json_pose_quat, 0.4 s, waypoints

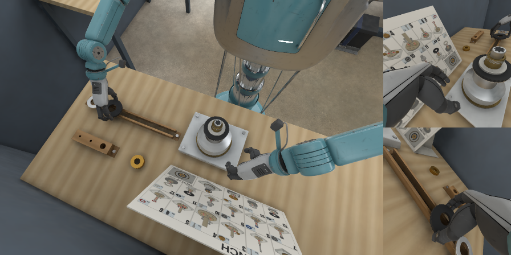R 450 -472 44, 0 0 -100, 96 27 0, 73, tips 15 5 125, 21 93 126, 4 93 125. L 478 46 121, -37 -31 -87, -86 47 20, 54, tips 15 -12 124, 21 -81 125, 4 -81 126. Base. Camera 643 -20 725, -32 -17 -93, -39 92 -4
{"right": {"position": [0.450, -0.472, 0.044], "rotation": [0.000, 0.606, 0.796, -0.002], "gripper": 0.073, "thumb": [0.015, 0.005, 0.125], "index": [0.021, 0.093, 0.126], "middle": [0.004, 0.093, 0.125]}, "left": {"position": [0.478, 0.046, 0.121], "rotation": [0.250, 0.513, -0.820, 0.035], "gripper": 0.054, "thumb": [0.015, -0.012, 0.124], "index": [0.021, -0.081, 0.125], "middle": [0.004, -0.081, 0.126]}, "base": [0.000, 0.000, 0.000]}

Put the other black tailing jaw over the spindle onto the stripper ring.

{"right": {"position": [0.446, -0.411, 0.099], "rotation": [0.002, 0.528, 0.849, 0.001], "gripper": 0.058, "thumb": [0.016, 0.020, 0.124], "index": [0.021, 0.084, 0.127], "middle": [0.004, 0.086, 0.124]}, "left": {"position": [0.478, 0.046, 0.122], "thumb": [0.016, -0.012, 0.124], "index": [0.021, -0.082, 0.125], "middle": [0.004, -0.080, 0.126]}}
